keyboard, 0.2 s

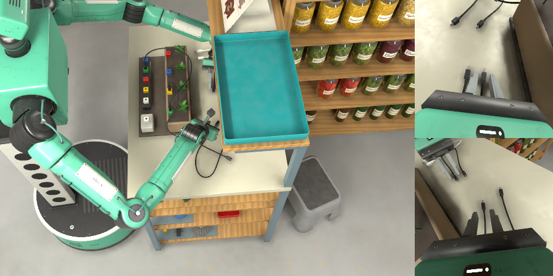R 0 1581 919, 34 71 61, 87 0 -49, 28. L 8 1626 1146, -7 74 -67, -99 0 11, 25. Base. Camera 1649, -1 88 48, 100 1 0

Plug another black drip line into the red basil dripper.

R> w1 L> f7 s1
